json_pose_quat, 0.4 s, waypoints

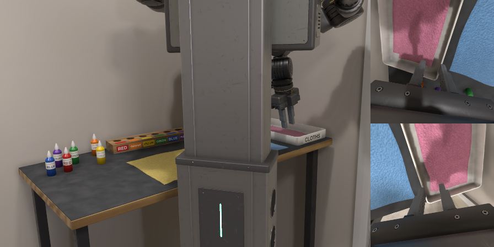R 500 -53 77, 18 -11 -98, 83 -52 21, 30. L 592 96 77, 18 -10 -98, -83 52 -21, 30. Base. Camera -951 -246 425, 90 37 -23, 37 -93 -4
{"right": {"position": [0.500, -0.053, 0.077], "rotation": [0.093, 0.870, 0.482, 0.050], "gripper": 0.030}, "left": {"position": [0.592, 0.096, 0.077], "rotation": [0.055, -0.483, 0.869, -0.090], "gripper": 0.030}, "base": [0.000, 0.000, 0.000]}

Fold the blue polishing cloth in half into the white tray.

{"right": {"position": [0.489, -0.045, 0.076], "rotation": [0.080, 0.871, 0.482, 0.046], "gripper": 0.042}, "left": {"position": [0.582, 0.102, 0.076], "rotation": [0.047, -0.484, 0.870, -0.080], "gripper": 0.042}}
